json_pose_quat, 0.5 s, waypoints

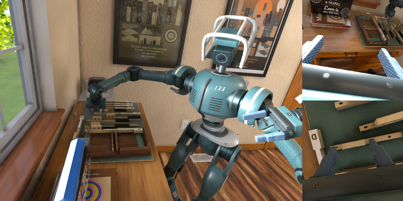R 467 -505 82, -22 -37 -90, -87 50 0, 63. L 299 291 357, 59 -70 -41, -74 -67 9, 110. Base. Camera 919 441 631, -64 -67 -39, -75 65 11
{"right": {"position": [0.467, -0.505, 0.082], "rotation": [0.190, 0.489, -0.845, 0.108], "gripper": 0.063}, "left": {"position": [0.299, 0.291, 0.357], "rotation": [0.255, 0.777, -0.316, 0.481], "gripper": 0.110}, "base": [0.000, 0.000, 0.000]}

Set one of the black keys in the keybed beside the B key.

{"right": {"position": [0.466, -0.505, 0.049], "rotation": [0.180, 0.488, -0.847, 0.111]}}
